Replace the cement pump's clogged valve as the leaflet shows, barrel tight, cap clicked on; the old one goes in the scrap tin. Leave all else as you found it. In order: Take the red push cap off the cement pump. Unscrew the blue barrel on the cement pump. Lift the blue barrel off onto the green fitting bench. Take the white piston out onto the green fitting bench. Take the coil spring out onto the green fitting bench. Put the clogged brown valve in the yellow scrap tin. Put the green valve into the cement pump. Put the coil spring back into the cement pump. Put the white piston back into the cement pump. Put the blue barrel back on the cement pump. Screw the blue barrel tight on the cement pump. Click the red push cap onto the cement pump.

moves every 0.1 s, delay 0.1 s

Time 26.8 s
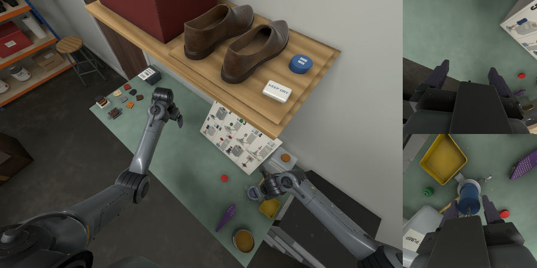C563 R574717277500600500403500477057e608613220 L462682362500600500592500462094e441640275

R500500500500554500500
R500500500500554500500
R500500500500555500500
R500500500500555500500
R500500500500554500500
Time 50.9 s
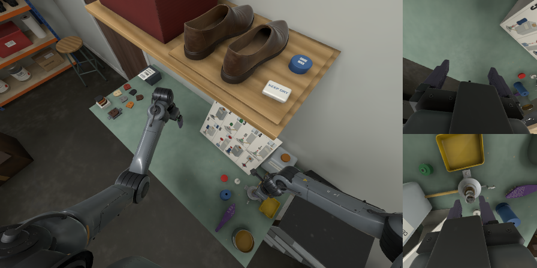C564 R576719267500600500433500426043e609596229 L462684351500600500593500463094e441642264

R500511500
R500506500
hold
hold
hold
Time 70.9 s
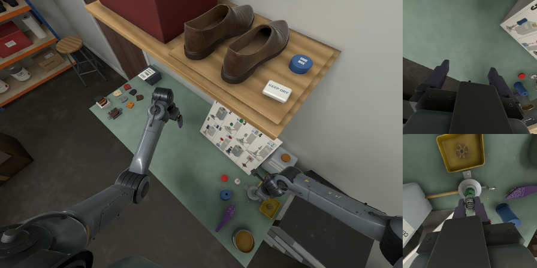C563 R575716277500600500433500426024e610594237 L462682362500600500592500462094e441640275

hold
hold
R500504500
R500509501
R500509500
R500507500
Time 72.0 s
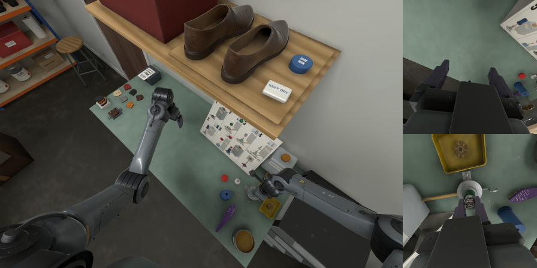C563 R574721277500600500433500426024e607598238 L462682362500600500592500462094e441640275

R500501500
R500503500500500500510
R500503500
hold
hold
R500498500
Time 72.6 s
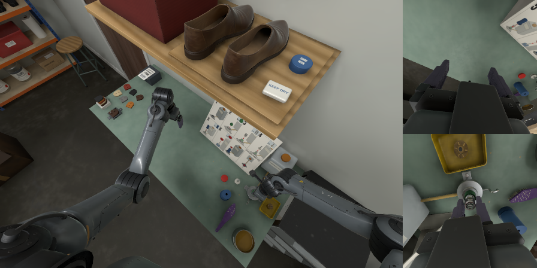C563 R574722277500600500433500426034e607598238 L462682362500600500592500462094e441640275

R499489500
R497480503
R484480514
R468485524500500500492
R459492530
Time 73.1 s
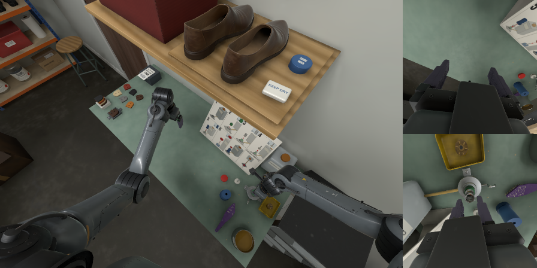C563 R572715280500600500432500426034e607595239 L462682362500600500592500462094e441640275

R460499529
R470506521
R481509514
R491510506
R497509502
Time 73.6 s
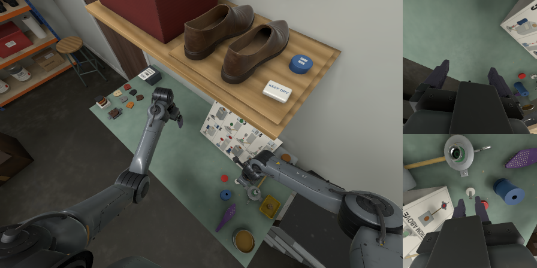C563 R554716293500600500433500426026e593599251 L462682362500600500592500462094e441640275

R501507500
R501504500
R500502500
hold
hold
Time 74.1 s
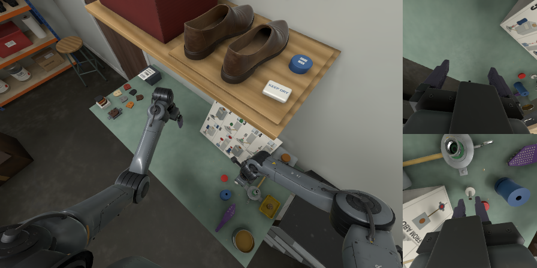C563 R553719293500600500433500426026e591601252 L462682362500600500592500462094e441640275

R500510500
R500520500
R499521499
R499516500500500500491
R500511501
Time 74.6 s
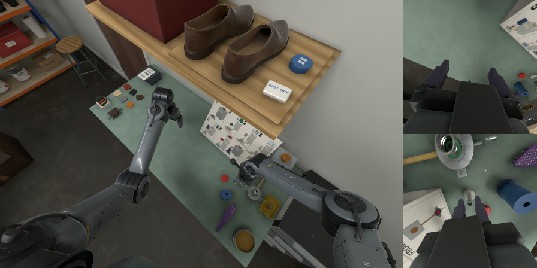C563 R553726293500600500433500426026e588605252 L462682362500600500592500462094e441640275

R500507500
R500503500
hold
hold
R500500500500500500483
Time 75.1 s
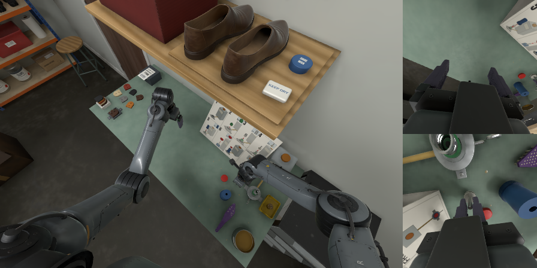C563 R553729294500600500433500426017e585607252 L462682362500600500592500462094e441640275

hold
hold
hold
R500495500
R500485500
R505474497
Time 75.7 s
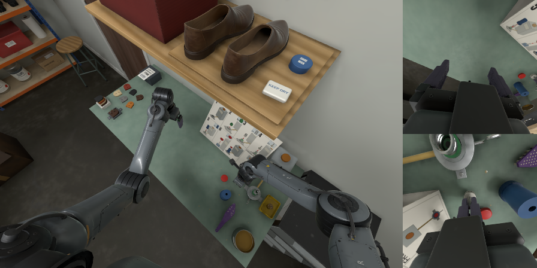C563 R553728293500600500433500426009e586607252 L462682362500600500592500462094e441640275

R513466491
R521463485
R526466481
R529471478e534475479
R531476476e532477476
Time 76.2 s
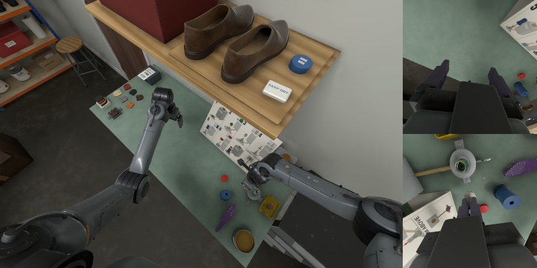C563 R561710287500600500433500426009e602595246 L462682362500600500592500462094e441640275

R528482479e526482477
R522490484
R513498490
R506504495
R502506499
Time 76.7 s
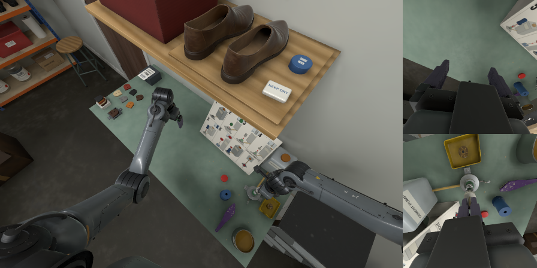C564 R575704267500600500433500426009e615588225 L462684351500600500593500463094e442642264

R500505501
hold
hold
hold
R500505500
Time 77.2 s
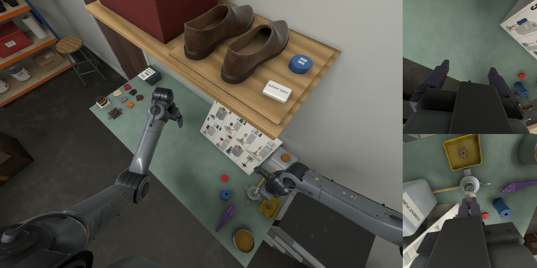C564 R576706267500600500433500426009e615589225 L462684351500600500593500463094e442642264

R500509500
R500509500
R500507500
R500505500
R500503500
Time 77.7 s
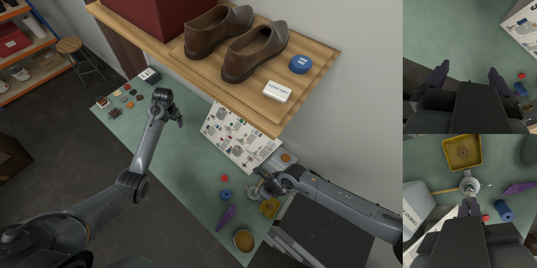C564 R576710267500600500433500426009e613591226 L462684351500600500593500463094e442642264

hold
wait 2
R500502500
R500504500500500500510
hold
hold
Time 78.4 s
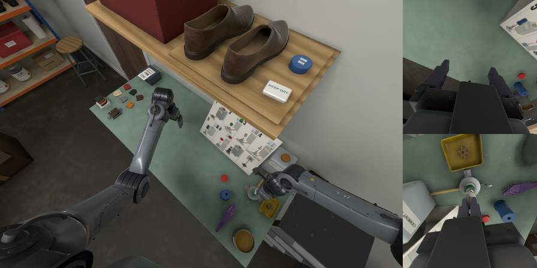C564 R576711267500600500433500426009e613592226 L462684351500600500593500463094e442642264

hold
hold
hold
R500499500500500500540
R500490500500500500540
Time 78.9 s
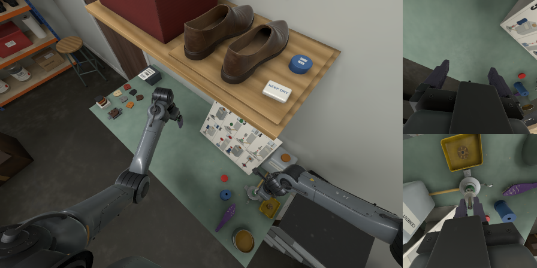C564 R576711267500600500433500426019e613592226 L462684351500600500593500463094e442642264

R497480500500499500531
R483478500500498500500
R467482498500496500500
R455489497500495500500
R452496497500495500500
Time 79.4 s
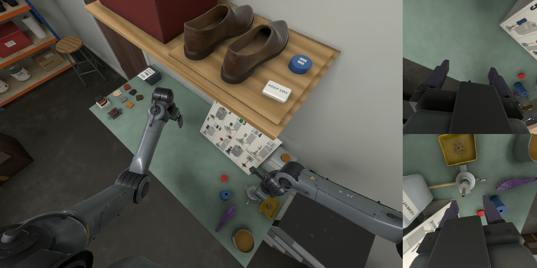C564 R568703267500600500436500423059e613589228 L462684351500600500593500463094e442642264

R450503497500495500500
R451507497500495500500e471512525
R454513497500495500500
R460519498500496500500
R474521498500497501500
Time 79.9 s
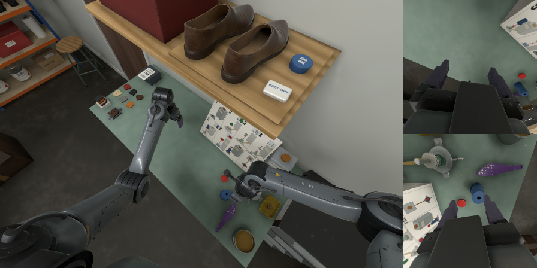C563 R541703276500600500443501418063e597594250 L462682362500600500592500462094e441640275

R488520499500497501500
R498515499500498500500
R499510500
R500506500
R500504500
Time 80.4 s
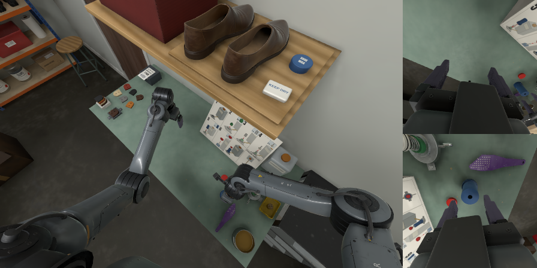C563 R533713275500600500446500416063e590600253 L462682362500600500592500462094e441640275

hold
hold
hold
R501509500
R501518500
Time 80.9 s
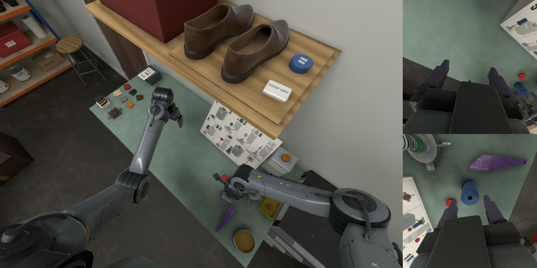C563 R533714275500600500446500416063e590601252 L462682362500600500592500462094e441640275

R500519498
R500514499500500500491
R501510500
R501506501500500500472
R500503500
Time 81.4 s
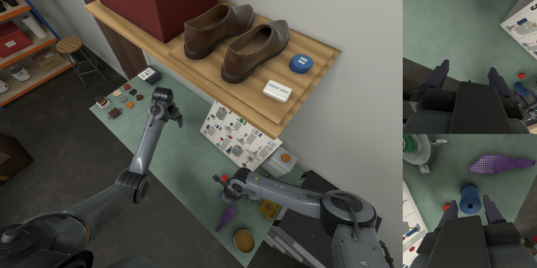C563 R534722275500600500446500416054e587606252 L462682362500600500592500462094e441640275

hold
hold
R500499500
R500490500500496500500
R502478500500492500500
R508467501500485500500
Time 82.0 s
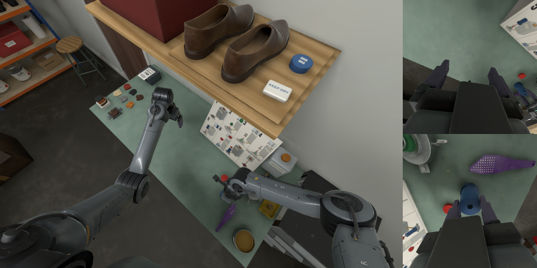C563 R533721275500600500448500414047e587605252 L462682362500600500592500462094e441640275

R515461501500479500500
R522461502500477500500
R528464502499476500500
R532467502499476500500
R534470502500476500500
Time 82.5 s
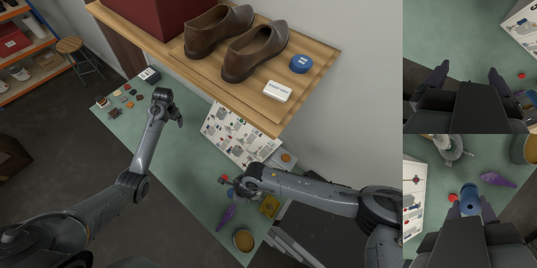C563 R543701275500600500484500401047e598588252 L462682362500600500592500462094e441640275

R536473502500476500500
R538475503500476500500
R540478504500476500500e520470482
R539481503500477500500
R533487502500481499500
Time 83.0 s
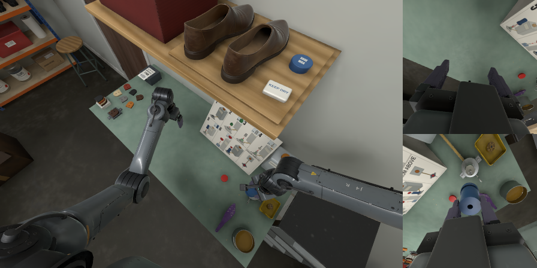C563 R563686276499600500530500405047e611570243 L462682362500600500592500462094e441640275

R525494501500486499500
R514501501500491500500
R506505501500496500500
R501505500
R500504500500499500500
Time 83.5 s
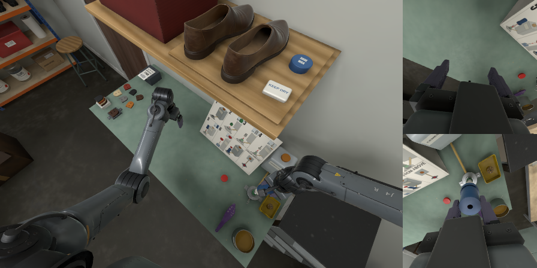C563 R575684277500600500552500414047e615566238 L462682362500600500592500462094e441640275

hold
hold
hold
R500510500
R499520500
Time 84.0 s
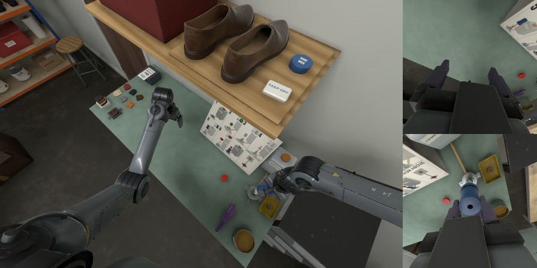C563 R575685277500600500553500415047e615566238 L462682362500600500592500462094e441640275

R499525500
R500526500
R500527499
R500526499
R500524500
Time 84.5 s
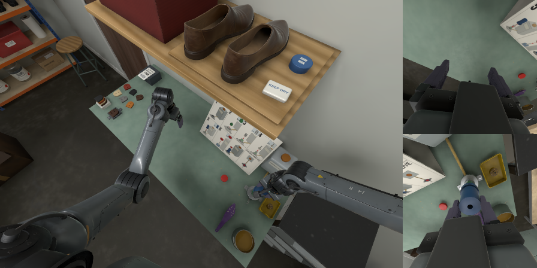C563 R575700277500600500553500415047e612575241 L462682362500600500592500462094e441640275

R500520500
R500514500
R500509500
hold
hold
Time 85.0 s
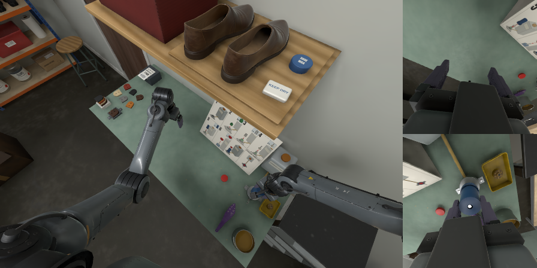C563 R575708277500600500553500415047e610582243 L462682362500600500592500462094e441640275

hold
R500507500
R500513500e493506506
R499514500e492506507
R500511501e494505505
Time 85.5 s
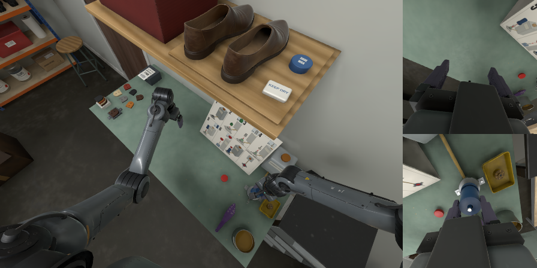C563 R575713277500600500553500415047e607584244 L462682362500600500592500462094e441640275

R501508500
R500505499
hold
hold
hold
R501503500500524500500
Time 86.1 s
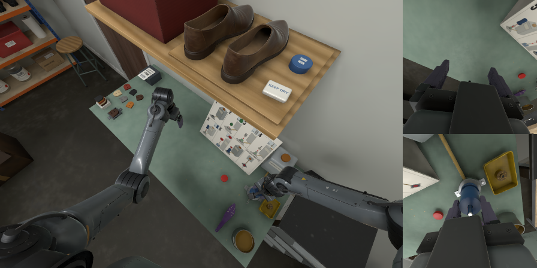C563 R575715277500600500553500415047e606585245 L462682362500600500592500462094e441640275

R500503500500547500500
R500503500500554500500
R501503500500555500500
R501503500500555500500
R500503500500555500500
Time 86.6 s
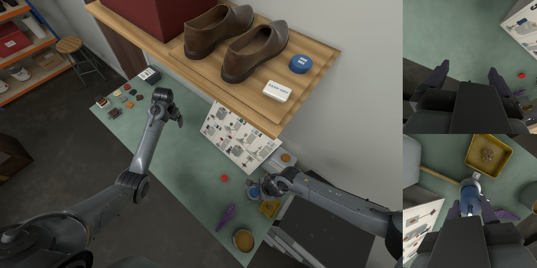C563 R575715277500600500469500405047e610593237 L462682362500600500592500462094e441640275

R500503500500556500500
R500503500500556500500
R500503500500555500500e501512490
R500503500500555500500
R500503500500555500500
